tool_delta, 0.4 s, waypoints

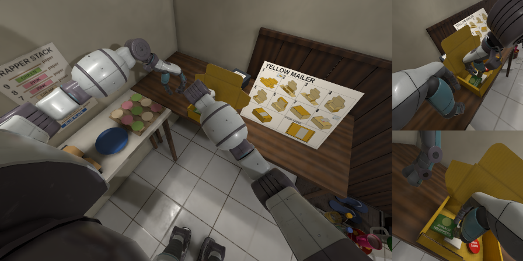R 51 664 578, 2 100 1, 53 -2 85, 10, tips 22 44 153, 30 74 154, 6 74 154. L -106 567 619, 9 98 -15, -88 0 -47, 38, tips 22 -29 153, 30 -87 154, 6 -87 154. Base. Camera 1521, 0 84 54, 100 0 0

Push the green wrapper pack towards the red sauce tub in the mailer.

R501500508500500500503t499498500i500500500m499501501 L500500500500500500499t500500500i500500500m500501500 B500500500
